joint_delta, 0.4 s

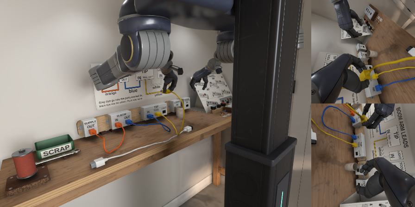R joints 106 95 -95 115 97 -38 -48, 410 -408 1094, 33 -34 -88, 71 71 0, 38, tips 15 21 124, 24 73 125, 6 73 125, -10 40 66, -21 39 59. L joints -3 77 -76 92 46 -71 3, 449 -175 1108, 47 8 -88, -16 99 0, 26, tips 15 -27 124, 24 -67 125, 6 -69 125, -10 -43 56, -22 -42 51. Torso joints 673. Base. Camera -293 467 1250, 78 -58 -21, -61 -79 -6

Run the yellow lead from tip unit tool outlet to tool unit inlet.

R501496500495505498491501t500500500i500500500m500500500r500500500l500500500 L495501500495499500501485t502489497i499506498m500504498r500500500l500500500 B500469500
